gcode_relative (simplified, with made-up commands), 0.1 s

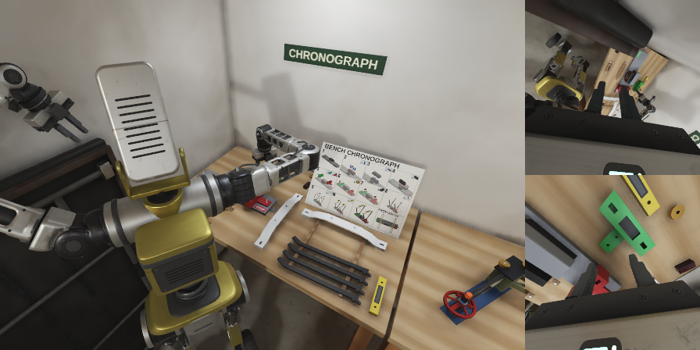R 402 -473 108, 0 0 -100, 2 -100 0, 58. L 330 181 503, 15 -38 -91, 64 -66 38, 26. Base. Camera -547 -17 886, 72 -34 -61, -43 -90 -1

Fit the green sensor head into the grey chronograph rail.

T1 G91 G1 X10.1 Y-10.8 Z-4.5 A-0.1 B0.0 C7.0 S57.6
